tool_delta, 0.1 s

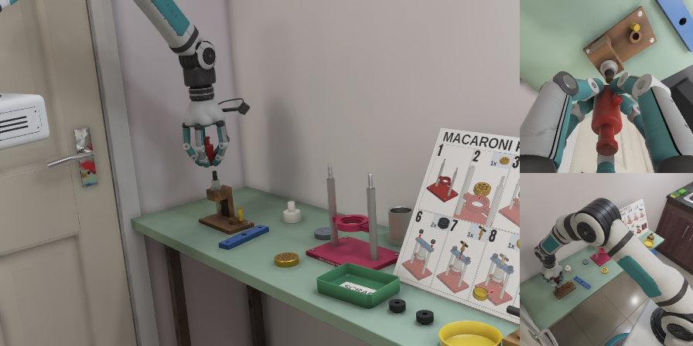R -158 378 1633, 0 100 0, -79 0 -62, 22, tips 0 -19 146, 18 -5 147, 11 15 147, -12 15 147, -18 -7 146. Camera 542, -2 25 97, 100 9 0

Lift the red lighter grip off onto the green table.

R462518495500500500485t500510495i484503491m491488492r511488491l511505493
